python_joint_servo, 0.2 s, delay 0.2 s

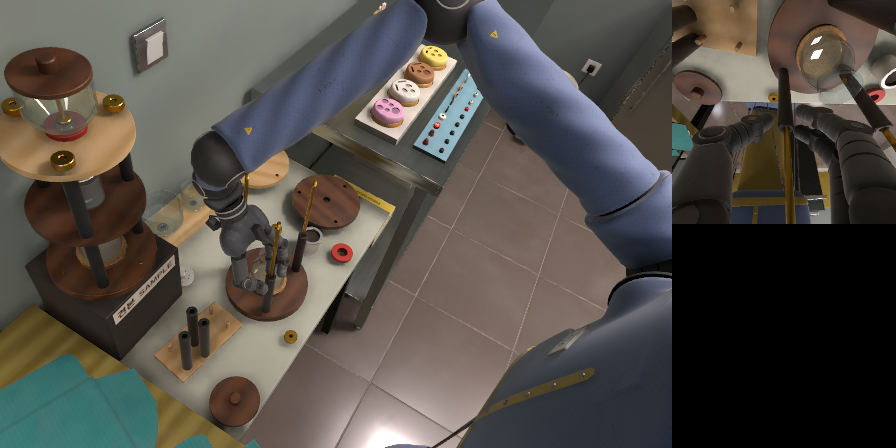R joints 113 1 -128 91 -64 49 -108, 653 64 901, -45 -14 -88, 20 -98 6, 27, tips 0 -25 177, 15 24 178, -15 24 178. Torso joints 649. Camera 298 517 1816, 29 -56 -77, -75 -64 18
arm.servo_j([1.972, 0.010, -2.239, 1.587, -1.121, 0.847, -1.889])
arm.gripper.move(0.027)
arm.move_thumb(0.000, -0.025, 0.177)
arm.move_index(0.015, 0.024, 0.178)
arm.move_middle(-0.015, 0.024, 0.178)
torso.move(0.649)

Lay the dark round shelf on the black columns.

arm.servo_j([2.042, -0.035, -2.263, 1.498, -1.169, 0.962, -1.978])
arm.move_index(0.015, 0.025, 0.178)
arm.move_middle(-0.015, 0.025, 0.178)
